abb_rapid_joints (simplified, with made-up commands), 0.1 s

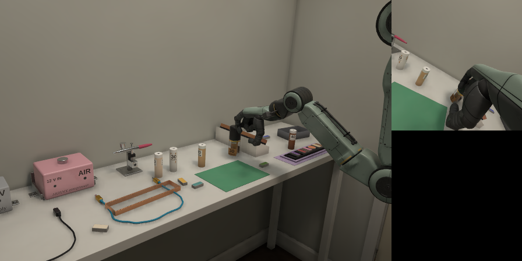R joints 6 -12 139 -10 -73 14, 516 -64 893, 32 -5 -95, 88 -35 31, 27, tips 22 24 129, 22 88 130, 8 52 89, -13 48 80. Torso joints 587. Base. Camera 14 966 1280, 55 -78 -31, -81 -58 3
MoveAbsJ [6.3,-11.6,138.8,-9.8,-72.6,14.1], v10, fine, tool0;
g_MoveTo 27.2;
Set_thumb [21.7,24.0,129.1];
Set_index [22.0,88.3,130.3];
Set_middle [8.0,52.4,89.2];
Set_ring [-13.4,48.5,79.7];
Set_torso [587.0];
Set_base [0.0,0.0,0.0];

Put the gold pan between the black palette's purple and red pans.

MoveAbsJ [-2.8,-10.4,136.2,-16.1,-72.9,23.6], v400, fine, tool0;
g_MoveTo 27.5;
Set_thumb [21.6,24.7,129.1];
Set_index [21.8,87.5,130.7];
Set_middle [8.0,52.4,89.3];
Set_ring [-13.5,48.8,78.9];
Set_base [-0.2,0.0,0.0];
